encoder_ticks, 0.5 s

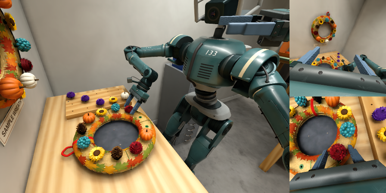R joints 80 37 -99 126 -142 82 91, 441 -92 53, 59 5 -81, 8 -100 0, 64. L joints 53 50 25 140 -82 86 33, 309 218 470, 71 -70 -7, -70 -71 12, 110. Torso joints 413. Base. Camera 649 443 473, -42 -75 -51, -89 46 5
2959,2469,926,3487,438,2983,3086,64,2654,2616,2337,3638,1118,3026,2420,110,413,0,0,2048

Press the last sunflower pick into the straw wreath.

3013,2563,970,3525,524,2938,2971,64,2656,2617,2335,3638,1118,3025,2421,110,413,0,0,2048
